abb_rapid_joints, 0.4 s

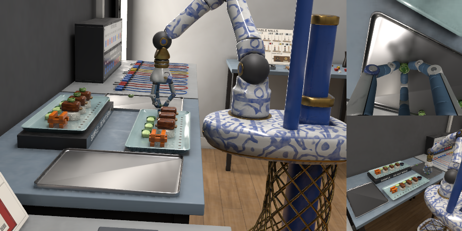R joints -108 -33 -120 123 -40 47 19, 399 -138 18, -2 1 -100, 100 -9 -2, 21, tips 0 -19 146, 16 9 145, -16 9 145. Torso joints 499. Base. Camera 281 1666 450, 4 -97 -26, -100 -5 5
MoveAbsJ [-107.9,-32.9,-119.8,123.5,-39.6,47.3,18.9], vmax, fine, tool0;
g_MoveTo 21.1;
Set_thumb [0.0,-19.2,145.6];
Set_index [15.6,9.3,145.1];
Set_middle [-15.9,9.2,144.9];
Set_torso [498.6];
Set_base [0.0,0.0,0.0];

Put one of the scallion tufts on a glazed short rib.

MoveAbsJ [-103.4,-27.8,-113.2,122.3,-32.7,51.9,15.0], vmax, fine, tool0;
g_MoveTo 4.6;
Set_thumb [0.0,-14.4,144.9];
Set_index [10.6,6.5,143.6];
Set_middle [-10.7,6.4,143.4];
Set_base [0.0,0.1,0.0];
